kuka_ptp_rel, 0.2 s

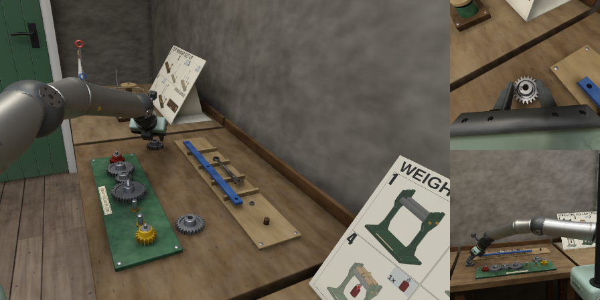R joints -67 78 -36 40 64 30 144, 514 733 42, 32 61 -72, 88 -47 0, 42. Torso joints 504. Base. Camera 267 -260 496, 43 79 -44, 89 -44 7

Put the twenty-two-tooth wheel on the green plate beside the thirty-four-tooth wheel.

PTP_REL {A1 0.44, A2 1.52, A3 -0.39, A4 -2.13, A5 -0.41, A6 0.15, A7 1.31}
